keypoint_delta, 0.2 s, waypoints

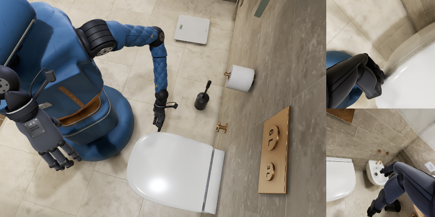R -275 578 130, 0 100 0, 50 0 -86, 96, tips 17 -13 122, 29 106 123, 6 107 125, -18 107 121. L -37 1178 332, -25 31 -92, -8 -95 -30, 0, tips 23 -44 81, 24 -48 124, 6 -44 75, -13 -40 67. Camera 1168, -1 93 37, 100 1 0

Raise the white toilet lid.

R500500500500500499500500499 L501496502498488497498488496t500500500i500502499m500500500r500500500
